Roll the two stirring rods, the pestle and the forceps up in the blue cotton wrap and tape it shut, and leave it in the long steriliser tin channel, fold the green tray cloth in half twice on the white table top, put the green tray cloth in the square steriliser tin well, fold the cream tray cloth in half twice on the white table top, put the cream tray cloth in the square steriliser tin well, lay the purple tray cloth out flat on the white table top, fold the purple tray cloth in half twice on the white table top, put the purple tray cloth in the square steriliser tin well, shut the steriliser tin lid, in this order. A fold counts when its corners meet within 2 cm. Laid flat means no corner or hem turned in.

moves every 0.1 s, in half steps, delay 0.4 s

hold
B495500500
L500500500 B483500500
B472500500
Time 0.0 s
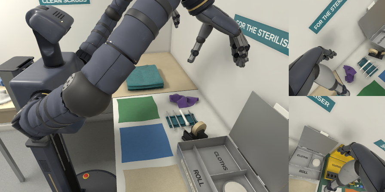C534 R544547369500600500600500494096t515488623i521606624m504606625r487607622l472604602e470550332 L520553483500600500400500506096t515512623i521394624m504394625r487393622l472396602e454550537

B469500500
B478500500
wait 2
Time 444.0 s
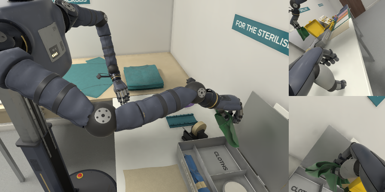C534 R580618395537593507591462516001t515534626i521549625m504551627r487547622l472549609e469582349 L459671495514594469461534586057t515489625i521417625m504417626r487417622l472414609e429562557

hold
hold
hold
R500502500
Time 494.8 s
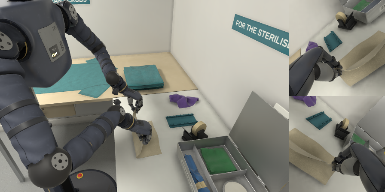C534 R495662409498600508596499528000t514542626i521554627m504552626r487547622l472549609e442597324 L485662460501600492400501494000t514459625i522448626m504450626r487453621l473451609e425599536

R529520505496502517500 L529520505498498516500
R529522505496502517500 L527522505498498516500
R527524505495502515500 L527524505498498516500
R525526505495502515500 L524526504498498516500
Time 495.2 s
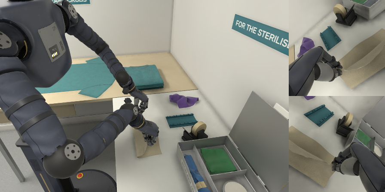C534 R501665410486599505596512526000t514542626i521554627m504552626r487547622l472549609e448595329 L491665461489599490401488493000t514459625i522448626m504450626r487453621l473451609e431599534

R524528504495502515500e526494540 L524528504500498516500e530500481
R520524502495502513500 L521526504499498512500
R514518503497502510500 L515518505499498510500
R508508501 L506508501
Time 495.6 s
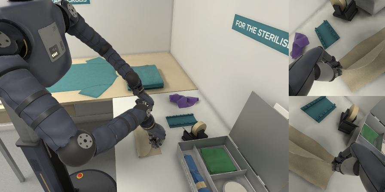C534 R506670411474597503594525525000t514542626i521554627m504552626r487547622l472549609e454595336 L497670462476596488403475492000t514459625i522448626m504450626r487453621l473451609e437599530

R502502500
hold
hold
hold
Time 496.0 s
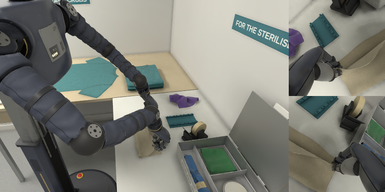C534 R510675412465594501591534523000t514542626i521554627m504552626r487547622l472549609e459594344 L500675463467594487406466491000t514459625i522448626m504449626r487453621l473451609e442600527

hold
hold
L500500500
hold
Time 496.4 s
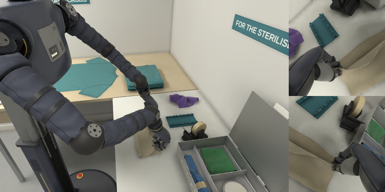C534 R510675412465594501591534523000t514542626i521554627m504552626r487547622l472549609e459594344 L500675463467594487406466491000t514459625i522448626m504449626r487453621l473451609e442600526

hold
hold
hold
hold
hold
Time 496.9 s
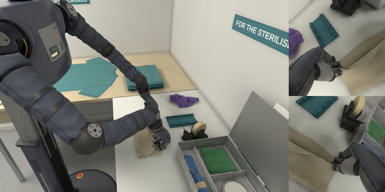C534 R510675412465594501591534523000t514542626i521554627m504552626r487547622l472549609e459594344 L500675463467594487406466491000t514459625i522448626m504449626r487453621l473451609e442600526

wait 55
R492492499500500496500 L492492499502502496500
R481482496501500492500 L484482498501502492500
R473474495503498490500 L478476496501500490500
R471472495503498488500 L475472495501500488500
R471472495505498487500 L473472495501502486500
R471474495505498487500 L473474495501502486500
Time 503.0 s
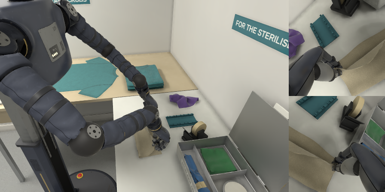C534 R509674411467595501592532523000t514542626i521554627m504552626r487547622l472549609e458594343 L499674463469594488406468491000t514459625i522448626m504449626r487453621l473451609e442599527

R469476495503498488500 L472476497501502488500
R469480495503500488500 L469478495501500488500
R467482493503500488500 L467480493503500488500
R467480493503500488500 L467482493503500488500
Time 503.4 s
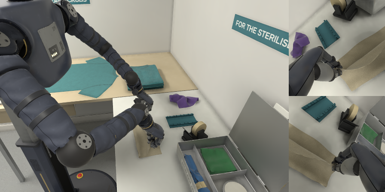C534 R503668410476597503594522525000t514542626i521554627m504552626r487547622l472549609e454594335 L494668462479597489403478492000t514459625i522448626m504449626r487453621l473451609e437599531

R469484493503500490500e481498476 L471484495501500488500
R477488494503500492500 L478488496501500492500
R490494497 L490494497500500496500
hold
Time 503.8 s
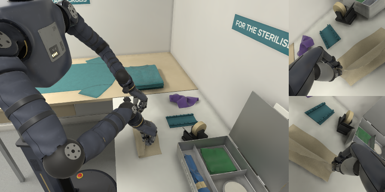C534 R497663409486599505596512525000t514542626i521554627m504552626r487547622l472549609e449595328 L488663461489599490401488492000t514459625i522448626m504450626r487453621l473451609e432598534

hold
R500500500
hold
hold
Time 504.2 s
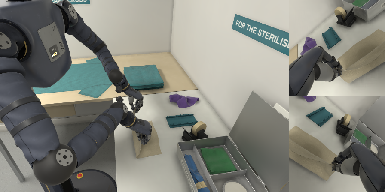C534 R493661409492599507597506525000t514542626i521554627m504552626r487547622l472549609e445595324 L484661460494599490401493492000t514459625i522448626m504450626r487453621l473451609e428599535

hold
R508506501498500504500 L506504501500500504500
R515512505499500508500 L515510505501500508500
R521514506499500508500 L521514504499500510500e522496496
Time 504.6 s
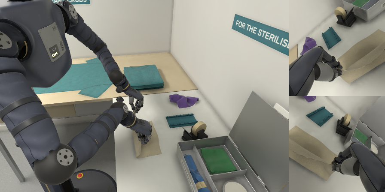C534 R493661409491599507597507525000t514542626i521554627m504552626r487547622l472549609e445595324 L484661460494599490401493492000t514459625i522448626m504450626r487453621l473451609e428599535

R522514504497502508500 L522514504499498510500
R522512504497502510500 L522514504499498510500
R521512504497500510500 L521514504499500510500
R521514504497500510500 L519514504499500510500
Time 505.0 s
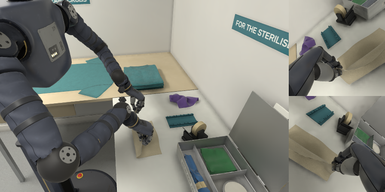C534 R495663409487599506596511525000t514542626i521554627m504552626r487547622l472549609e447595326 L486662461490599490401489492000t514459625i522448626m504450626r487453621l473451609e429599535

R521514504497502510500 L521514504499498510500
R519516504497502510500 L520516502499498510500
R519516504497502510500 L518518502497498510500
R518518502497502510500 L516518502499500510500
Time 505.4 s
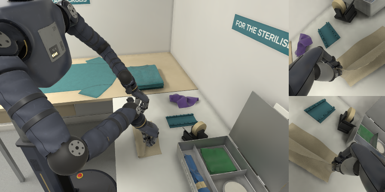C534 R499666410480598504595519524000t514542626i521554627m504552626r487547622l472549609e451594330 L491666461482598490402481491000t514459625i522448626m504450626r487453621l473451609e434598533

R516518502497500510500 L517518504499500510500
R515518505499500510500 L516518502499498510500
R514518503499502508500 L516518502499498510500
R514518503497502508500 L512516503499498510500
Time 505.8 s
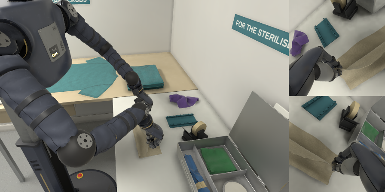C534 R503669410472596502594527522000t514542626i521554627m504552626r487547622l472549609e454594336 L495669462474596488404473490000t514459625i522448626m504449626r487453621l473451609e437599531

R512514501497502508500 L510512501499498508500
R506506501 L506508501
hold
hold
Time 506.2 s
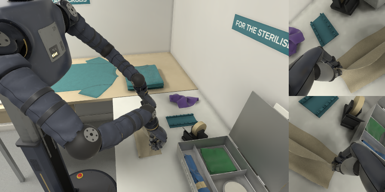C534 R506674411464593501591535521000t514542626i521554627m504552626r487547622l472549609e457594341 L498674462467593487407465489000t514459625i522448626m504449626r487453621l473451609e441600528

hold
hold
hold
L500500502
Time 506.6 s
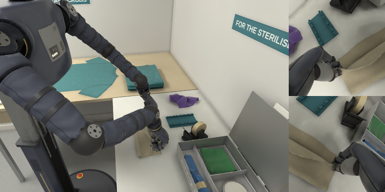C534 R507675411462592500590538520000t514542626i521554627m504552626r487547622l472549609e458594344 L499675463464592487408463489000t514459625i522448626m504449626r487453621l473451609e442600526

hold
hold
hold
hold
hold
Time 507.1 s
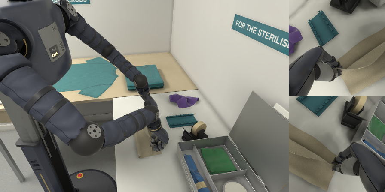C534 R507675411462592500590537520000t514542626i521554627m504552626r487547622l472549609e458594344 L499675463464592487408463489000t514459625i522448626m504449626r487453621l473451609e442600526

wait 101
R504504500500500502500 L502504500500500502500
R508506501498500504500 L506506501499500506500
R510506501499500506500 L508508501499500506500
R510508501499502506500 L508508501499500506500
R508508501499502506500 L508506501499498506500
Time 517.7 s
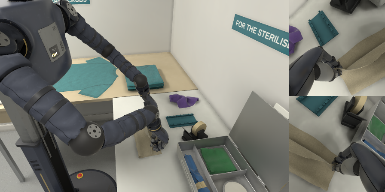C534 R507675411462592500590537520000t514542626i521554627m504552626r487547622l472549609e458594344 L499675463464592487408463489000t514459625i522448626m504449626r487453621l473451609e442600526

R508508501499500506500 L508506503499498506500
R508506501499500506500 L506506501
R508508501498502504500 L506508501501500506500
R510510501498502504500 L508510501499500506500
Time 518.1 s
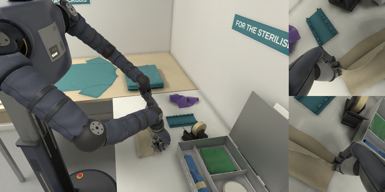C534 R509676411458591500589541519000t514542626i521554627m504552626r487547622l472549609e460594348 L500677463460591486410459489000t514459625i522448626m504449626r487453621l473451609e444600524

R510512503499500506500 L510510503499500506500
R510512501499500506500 L510512503501498506500
R510512501498500504500 L508512501500500504500
R506506501 L504508500
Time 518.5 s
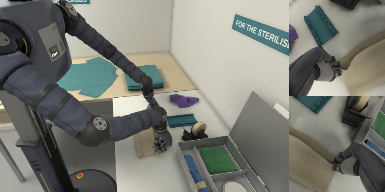C534 R511678411454589499587546518000t514542626i521554627m504552626r487547622l472549609e461594352 L502678463456589485412455489000t514459625i522448626m504449626r487453621l473451609e445600522

R502502500500500500500
R500500500
hold
hold
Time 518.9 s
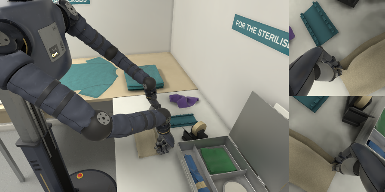C534 R513681412450586498585550518000t514542626i521554627m504552626r487547622l472549609e462594358 L504681464453587485414451489000t514459625i522448626m504449626r487453621l473451609e448601520

hold
hold
hold
hold
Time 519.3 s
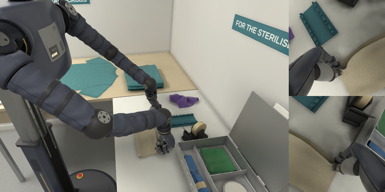C534 R513681412450586498585550518000t514542626i521554627m504552626r487547622l472549609e462594359 L504681464453587485414451489000t514459625i522448626m504449626r487453621l473451609e448601519

L500500500500500502500
hold
hold
hold
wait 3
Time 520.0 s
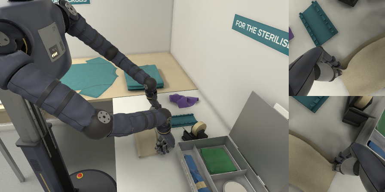C534 R513681412450586498585550518000t514542626i521554627m504552626r487547622l472549609e462594359 L504681464452586485414450489000t514459625i522448626m504449626r487453621l473451609e448601519

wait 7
R502500500501498490500e500498484 L500502500503500490500
R504502500502496480500t502509497i500493498m500499499r500504500l499503500 L500502502504502479500t501492498i499504499m500500499r500497501l499497500
R502502498504496478500t502497499i500503499m500507499r500511501l498511501 L500502500506504477500t501503499i499494500m500491499r500488501l499492501e486498516
R500502500504498478500t501486499i500512500m500512500r499521502l499517501 L500500498506504477500t501513500i499492499m500489499r500485501l499484500
R502500500504498476500t501484499i499514499m500513500r500514500l501518500 L502500498506504477500t501515499i499485499m500487499r500484500l500484500
R500500502504496476500m500510500l501510499 L502500500506504477500i500488499m500490501r500489499l500491499
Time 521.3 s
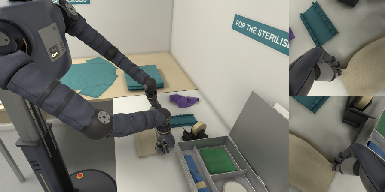C534 R514681412452588498586547518000t514542626i521554627m504552626r487547622l472549609e462594357 L504681464455588486413453488000t514459625i522448626m504449626r487453621l473451609e447601520

R500500502504496478500i500504499r501504498l501505499 L502500500504504476500l501493499
R502500502504496478500t500498500m500502500r500503499 L502500498504502476500
R500500502504496478500 L502500498506502477500m500499500
R500500500504498478500 L502498498504504479500i500500499
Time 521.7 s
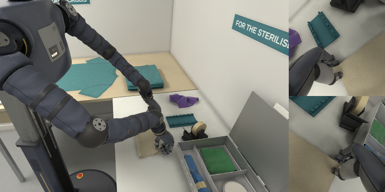C534 R515682412469595499593530521016t515532625i521563626m504563626r487564623l471565610e460595350 L505682464470595490405469490014t515469625i521441626m504439625r487438622l472437610e444601522

R500500500503500486500t500501500 L500498500503502488500
L500500500
L502500500500500498500
hold
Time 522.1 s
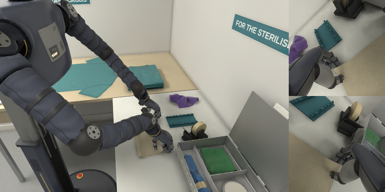C534 R516682413486599501596513525027t515526625i521567625m504568625r487567621l472570609e456598346 L506682464488599494401487491026t515474624i521433626m504433626r487432621l473430609e439603524

hold
R502488500t500496500i500504500m500503500r500504500l500504500 L500490502t500505501i500495501m500495500r500495500l500495500
R502478498500498500500t500492500i500508500m500508500r500508500l500508500 L503480506t500507501i500492501m500492500r500492500l500492500
R497476494500492498500 L499476508502500500500t500507500i500493500
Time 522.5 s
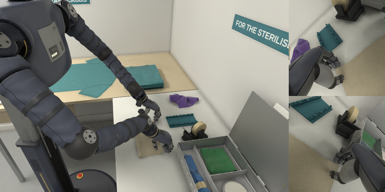C534 R516682413493600502597507525026t515526625i521567625m504568625r487568621l472570609e454599345 L507682464494600496401493492027t515474624i521433625m504433626r487432621l473430609e437604524

R491478493500488496500e505484475 L493478509504500498500
R489480491500486496500 L489482507502502496500
R487482493500486496500 L488486505502502496500
R485484493500486496500 L486486505502500496500
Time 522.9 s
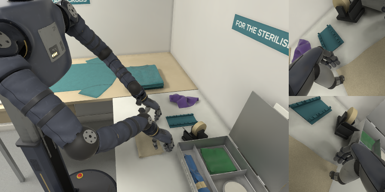C534 R517679412493600502596507526033t515523625i521571625m504571625r487571622l472574609e454598344 L507680464494600495401493492034t515478625i521429626m504428626r487428621l473426609e437603525

R487484493500484496500 L486486505504500496500
R487484493500484496500 L486486505
R487486493500486496500 L488486505502502498500
R487488495500488498500 L490488505502502498500
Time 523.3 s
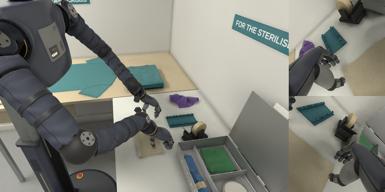C534 R514675411496600501594504535042t515519625i521575625m504576625r487576622l472578609e454595338 L505675466496600497400496493042t515482624i521425625m504425626r487424621l473422609e436602528

R491490495500490498500 L492492503502500498500
L494496503
hold
hold
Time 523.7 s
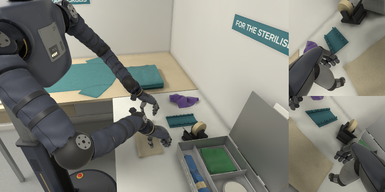C534 R512672409499600500589501546042t515519625i521575625m504576625r487576622l472578609e454593333 L503672468499600499400499493042t515482624i521425625m504425626r487424621l473422609e434601531

hold
R488504499500502500500 L487504495500502500500e500498502
R472508499500506500500 L473508489e494502503
R453512497500510500500 L456510482500502500500
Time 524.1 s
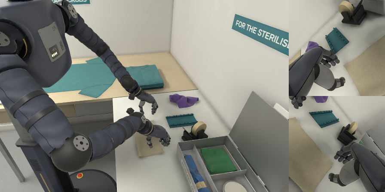C534 R511670409500600500587500550042t515519625i521575625m504576625r487576622l472578609e453592331 L501671468500600500400500493042t515482624i521425625m504425626r487424621l473422609e433600531

R441516496500514500500 L443514476500504502500
R435518495500514502500 L435516473500504502500
R435520495500514502500e463524492 L435518473500504500500
R439522496498514502500e465522496 L439520474500504500500
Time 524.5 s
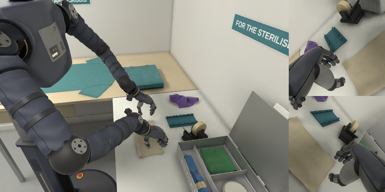C534 R507672409500600500588500547042t515519625i521575625m504576625r487576622l472578609e452593330 L498672467500600500400500494042t515482624i521425625m504425626r487424621l473422609e432600532

R445522498498512502500e466522500 L447520477500504502500
R466524500500508500500e476518502 L466522485
R486526499 L485526495
R496524500 L496524498
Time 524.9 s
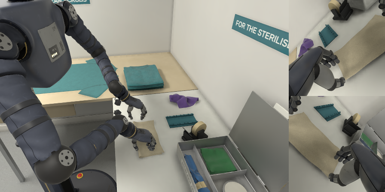C534 R493676408499600500593501537042t515519625i521575625m504576625r487576622l472578609e443599328 L483676461500600500400500497042t515482624i521425625m504425626r487424621l473422609e426604531

R500520500 L500520500
R500512500
L500502500
hold
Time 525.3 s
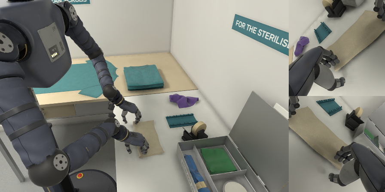C534 R486681408499600500595501532042t515519625i521575625m504576625r487576622l472578609e437603328 L477681458499600500400499499042t515482624i521425625m504425626r487424621l473422609e422606529

hold
L500500500
hold
R498500500 L498500500
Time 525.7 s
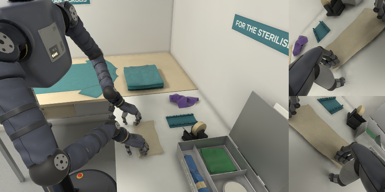C534 R486683408499600500595501533042t515519625i521575625m504576625r487576622l472578609e437604329 L477683458499600500400499499042t515482624i521425625m504425626r487424621l473422609e422607528

R496500498 L496500498
R494500499 L494500499
R494500499 L492500499
R492500499 L492500499
R492500499 L492500499
R492500499 L494500499
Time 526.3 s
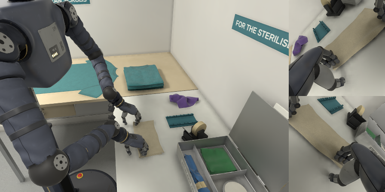C534 R486683407499600500595501533042t515519625i521575625m504576625r487576622l472578609e436604329 L477683458499600500400499499042t515482624i521425625m504425626r487424621l473422609e422607528

R492500499 L494500499
L496500498
R498500500
hold
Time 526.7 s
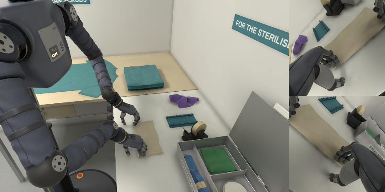C534 R484683407499600500595501533042t515519625i521575625m504576625r487576622l472578609e436605328 L475683458499600500400499499042t515482624i521425625m504425626r487424621l473422609e421607528

hold
L496500500
L494500499
L494500499
L494500499
hold
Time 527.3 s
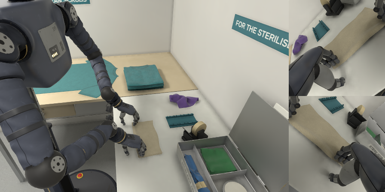C534 R483683407499600500595501533042t515519625i521575625m504576625r487576622l472578609e435605328 L474683458499600500400499499042t515482624i521425625m504425626r487424621l473422609e420607528

hold
hold
R500486500 L500488500e507492507
R500474500 L500474500
